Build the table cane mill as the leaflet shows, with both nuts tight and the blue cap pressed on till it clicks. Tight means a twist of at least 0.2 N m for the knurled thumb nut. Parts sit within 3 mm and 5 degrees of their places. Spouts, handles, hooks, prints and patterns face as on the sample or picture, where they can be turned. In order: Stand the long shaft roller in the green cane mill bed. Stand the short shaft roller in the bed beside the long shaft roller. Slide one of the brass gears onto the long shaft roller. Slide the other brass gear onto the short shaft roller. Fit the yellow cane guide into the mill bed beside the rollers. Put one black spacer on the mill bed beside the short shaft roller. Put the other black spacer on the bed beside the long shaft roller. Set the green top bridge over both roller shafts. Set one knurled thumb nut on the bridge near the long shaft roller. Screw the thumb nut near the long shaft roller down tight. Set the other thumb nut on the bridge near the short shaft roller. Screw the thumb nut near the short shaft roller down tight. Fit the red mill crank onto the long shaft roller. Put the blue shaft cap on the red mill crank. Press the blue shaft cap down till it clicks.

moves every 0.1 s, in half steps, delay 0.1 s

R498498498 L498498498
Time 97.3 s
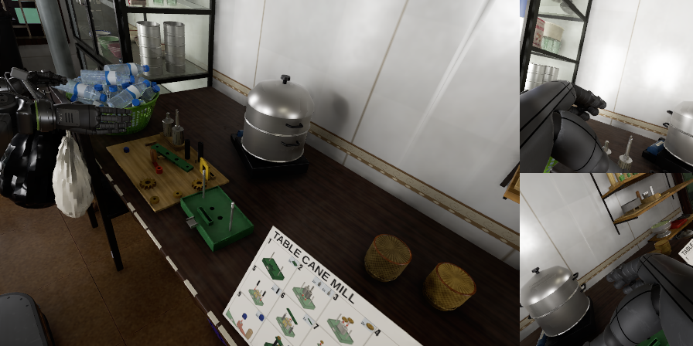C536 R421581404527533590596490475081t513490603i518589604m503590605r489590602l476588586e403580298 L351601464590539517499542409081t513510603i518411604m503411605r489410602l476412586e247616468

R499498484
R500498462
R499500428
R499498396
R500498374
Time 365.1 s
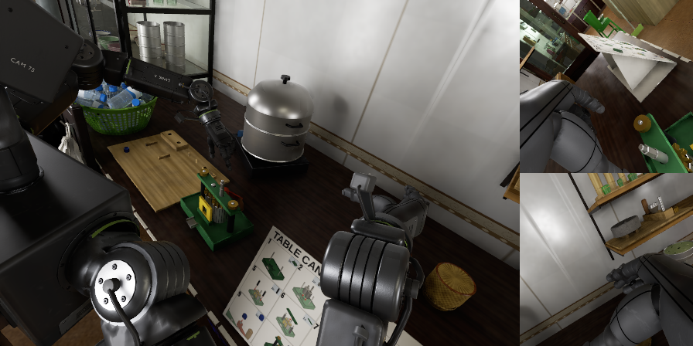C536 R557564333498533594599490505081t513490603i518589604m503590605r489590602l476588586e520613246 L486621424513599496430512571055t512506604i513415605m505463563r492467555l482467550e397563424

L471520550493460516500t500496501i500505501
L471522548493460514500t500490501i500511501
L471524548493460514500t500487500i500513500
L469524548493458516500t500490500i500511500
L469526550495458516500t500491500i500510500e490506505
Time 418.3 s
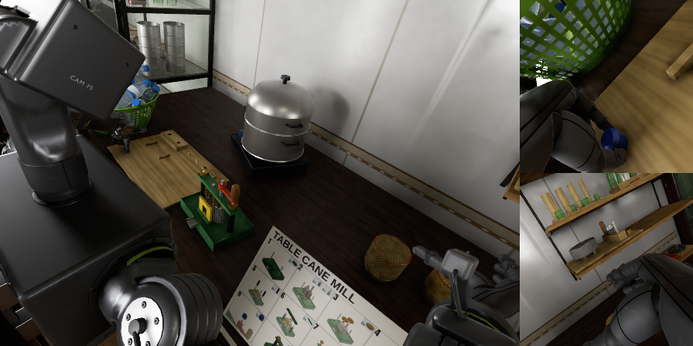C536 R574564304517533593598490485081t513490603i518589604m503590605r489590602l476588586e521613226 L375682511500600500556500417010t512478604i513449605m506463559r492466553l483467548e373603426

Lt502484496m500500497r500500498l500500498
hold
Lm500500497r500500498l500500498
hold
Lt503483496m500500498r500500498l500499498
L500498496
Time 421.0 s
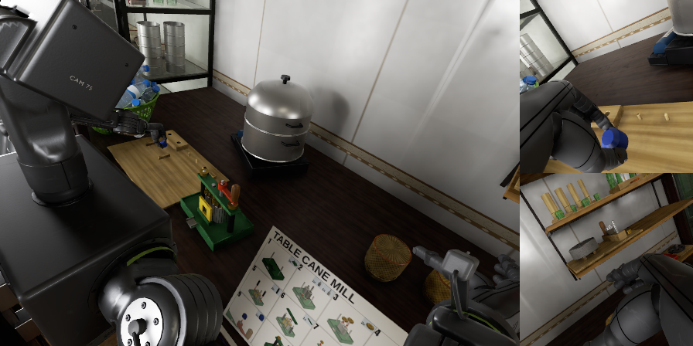C536 R574564304517533593598490485081t513490603i518589604m503590605r489590602l476588586e521613226 L429648479528594521485525404010t513478604i514449605m506462553r491464547l482465543e351589411

L599458420504544506500
L599458418503544510500
L599460416501544512500
L597462412499544514500
L593462412499542516500e547502543
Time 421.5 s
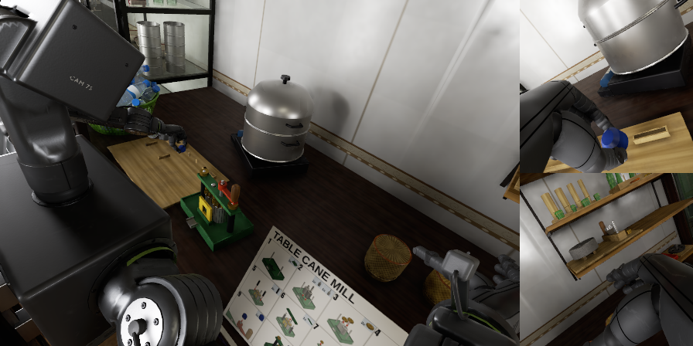C536 R574564304517533593598490485081t513490603i518589604m503590605r489590602l476588586e521613226 L453638459527595513450525417010t513478604i514449605m506462553r491464547l482465543e356591417

L590462410497540518500e559498548
L588464410497540520500e571494552
L588466410495540522500
L586464410495540522500
L586464410497540520500
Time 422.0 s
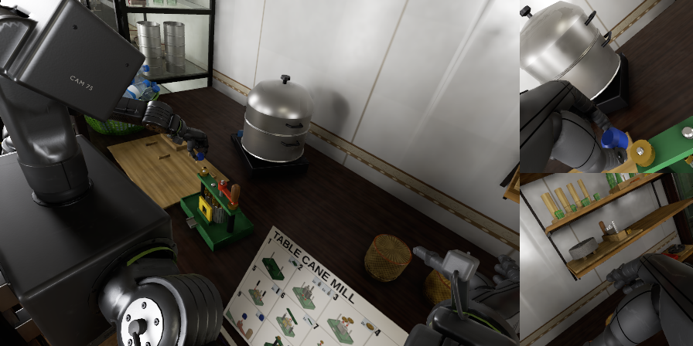C536 R574564304517533593598490485081t513490603i518589604m503590605r489590602l476588586e521613226 L472630439514599504424513436010t513478604i514449605m506462553r491464547l482465543e373590428

L586466410497540520500
Re500502500 L583478413497538518500e612480535
L575494421497536516500
L549518447499524510500
L522538473498512506500
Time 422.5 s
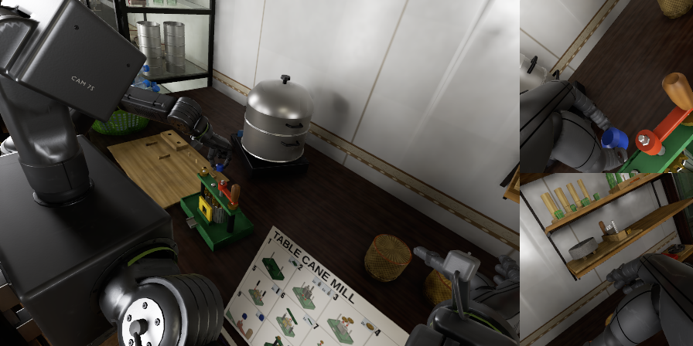C536 R575564304517533593598490485081t513490603i518589604m503590605r489590602l476588586e521613226 L489627421501600501409501459010t513478604i514449605m506462553r491464547l482465543e395587435

L503532492
L498518498
L496504500500500498500
hold
hold
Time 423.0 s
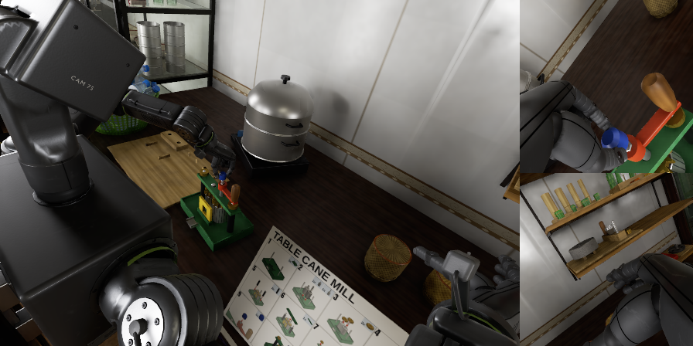C536 R574564304517533593598490485081t513490603i518589604m503590605r489590602l476588586e521613226 L490632420500600500408500460010t513478604i514449605m506462553r491464547l482465543e397589435

hold
hold
L498500500
hold
L496500500
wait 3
L498500500
L500504502502500500500
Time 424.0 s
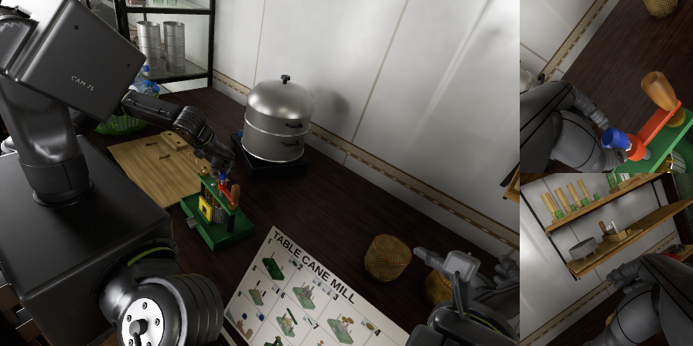C536 R574564304517533593598490485081t513490603i518589604m503590605r489590602l476588586e521613226 L490632420500600500408500460010t513478604i514449605m506462553r491464547l482465543e396589435

L500508502
L502510502504500498500
L500510502
L500512502t503484496i502515495r500499500
L498512502502500500500
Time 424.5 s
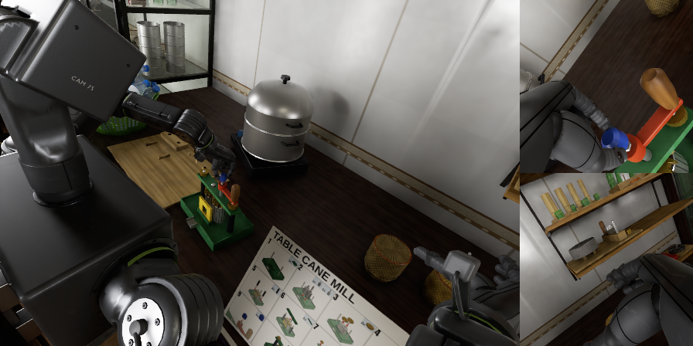C536 R574564304517533593598490485081t513490603i518589604m503590605r489590602l476588586e521613226 L491634421501600502408502460010t514478604i514449605m506462553r491464547l482465543e397590435

L498512500
L498510498
L498510498
L498510498
hold
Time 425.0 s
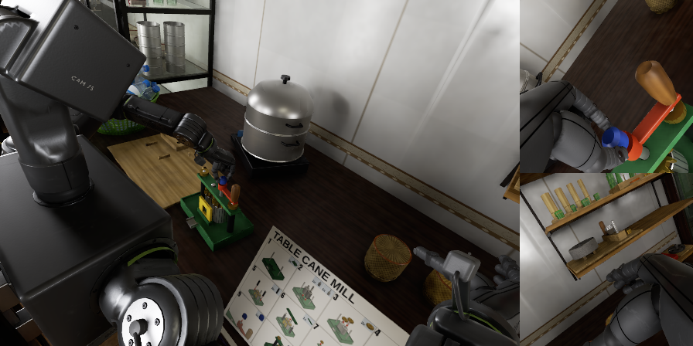C536 R574564304517533593598490485081t513490603i518589604m503590605r489590602l476588586e521613226 L491637421501600503408502460010t515478605i514449606m506462553r491464547l482465543e397592435

hold
hold
L498502500t501486496i501514495
Lt500493499i500507498
Lt500501500i501500500
Li501499500
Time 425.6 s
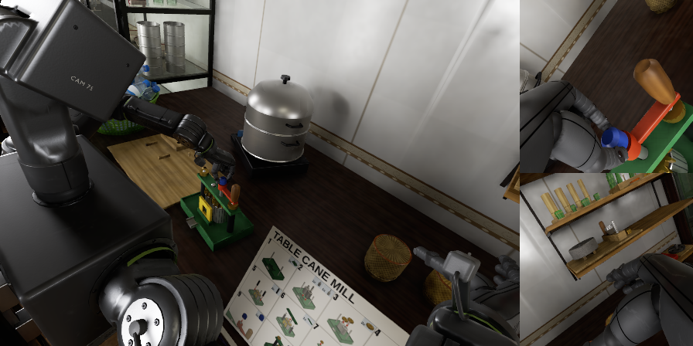C536 R574564303517533593598490485081t513490603i518589604m503590605r489590602l476588586e521613226 L491637421501600503408502460011t514479605i513449606m506462553r491464547l482465543e397592435

Lt500501500i500498500
Lt500502500i500498500
Lt500504500i500496500
Lt500506500i500492500m500501504r500502502l500502502
Lt499503500m500500505r500501502l500501502
